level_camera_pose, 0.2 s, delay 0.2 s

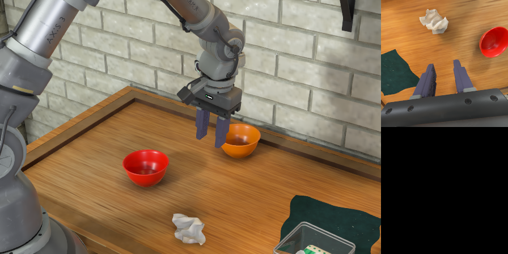R 32 691 1137, -9 99 6, -82 -11 57, 36. Camera 898, -1 51 86, 100 2 0
R508673534491599506418489557036

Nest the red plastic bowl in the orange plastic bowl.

R491688552479597515420475555036
